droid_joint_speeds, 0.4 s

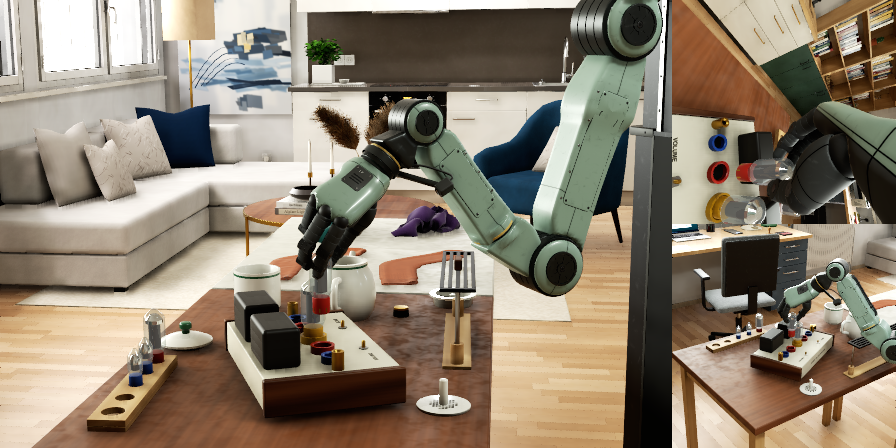R joints 4 12 130 3 -96 -45, 598 -40 205, 27 -41 -87, 84 54 1, 26, tips 20 33 148, 31 78 150, 8 78 149, -13 52 68. Torso joints 602. Base. Camera 1220 1371 548, -41 -89 -18, -91 42 -1

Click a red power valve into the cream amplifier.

[0.00, -0.05, -0.03, 0.00, 0.08, 0.00, 0.90, 0.000, 0.000, 0.000, 0.000, 0.000, 0.000, 0.000, 0.000, 0.000, 0.000, 0.000, 0.000, 0.000, 0.000, 0.000, 0.000]
